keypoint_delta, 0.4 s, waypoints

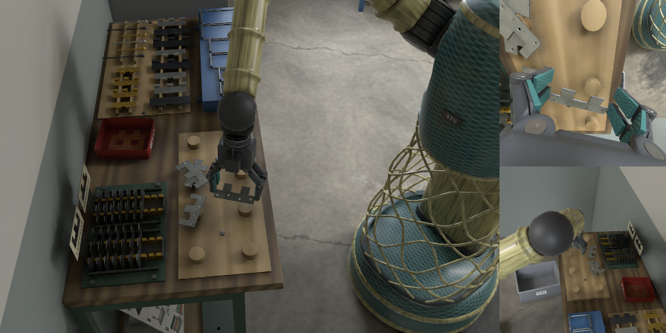R -42 964 800, -3 99 -11, 97 0 -24, 99. Camera 1038, -1 74 67, 100 1 0

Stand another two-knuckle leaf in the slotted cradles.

R438494457495491524470491660
